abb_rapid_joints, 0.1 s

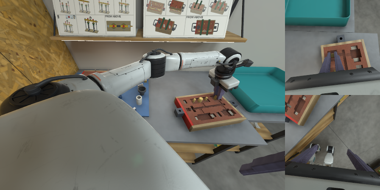R joints 104 41 -84 122 -73 97 -98, 346 -138 167, 0 0 -100, 0 -100 0, 128. L joints 84 14 -80 48 -102 69 5, 707 101 65, 35 -19 -92, -47 -88 0, 15. Torso joints 297. Base. Head 52 46. Camera 119 64 468, 43 55 -71, 79 -61 0
T_ROB_R: MoveAbsJ [104.1,41.3,-84.3,122.2,-72.9,96.8,-97.5], vmax, fine, tool0;
T_ROB_R: g_MoveTo 128.0;
T_ROB_L: MoveAbsJ [83.7,14.3,-79.5,48.4,-102.5,68.9,5.4], vmax, fine, tool0;
T_ROB_L: g_MoveTo 14.9;
Set_torso [297.1];
Set_base [0.0,0.0,0.0];
Set_head [52.4,45.6];

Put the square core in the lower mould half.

T_ROB_L: MoveAbsJ [83.3,14.3,-79.6,48.3,-102.6,68.5,5.4], vmax, fine, tool0;
T_ROB_L: g_MoveTo 0.0;
